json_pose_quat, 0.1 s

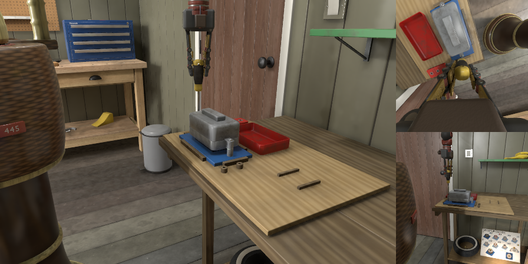R 325 524 248, -1 0 -100, -64 -77 1, 31. Base. Camera 956 -169 377, -63 69 -34, 74 67 0
{"arm": {"position": [0.325, 0.524, 0.248], "rotation": [0.004, 0.941, -0.339, -0.003], "gripper": 0.031}, "base": [0.000, 0.000, 0.000]}

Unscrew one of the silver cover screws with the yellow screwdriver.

{"arm": {"position": [0.326, 0.523, 0.244], "rotation": [0.001, 0.997, -0.083, -0.004], "gripper": 0.021}}
